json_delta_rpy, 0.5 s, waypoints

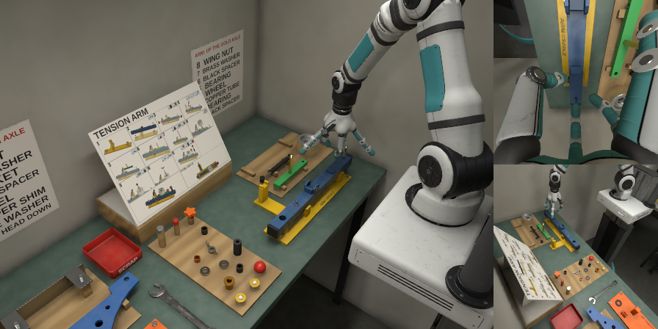R 442 -268 159, 1 -4 -100, 60 -80 4, 51, tips 0 -34 146, 112 -36 129, 19 27 146, -19 26 146, -112 -36 130. Base. Camera -17 802 953, 49 -62 -61, -78 -63 2

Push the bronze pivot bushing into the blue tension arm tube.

{"arm": {"position": {"x": -3.0, "y": 195.5, "z": -25.2}, "rotation": {"roll": 1.0, "pitch": 0.1, "yaw": 0.0}, "grip": 0.33, "thumb": {"thumb_x": 0.0, "thumb_y": 0.0, "thumb_z": 1.0}, "index": {"index_x": 1.0, "index_y": 0.0, "index_z": 0.0}, "middle": {"middle_x": 1.0, "middle_y": 1.0, "middle_z": 1.0}, "ring": {"ring_x": -1.0, "ring_y": 2.0, "ring_z": 1.0}, "little": {"little_x": -1.0, "little_y": 0.0, "little_z": -1.0}}}
